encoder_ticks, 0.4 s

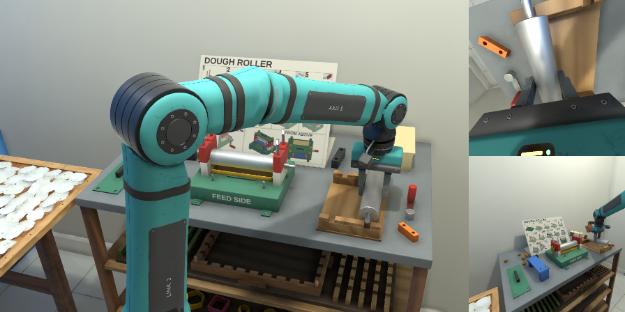R joints 55 3 107 0 70 -35, 408 -501 59, 0 0 -100, 35 94 0, 43. Base. Camera -545 -185 737, 86 1 -50, -2 -100 -5
2678,2081,3267,2051,2842,1650,43,0,0,2048

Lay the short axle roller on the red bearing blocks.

2633,2044,3193,2053,2951,1529,33,0,0,2048
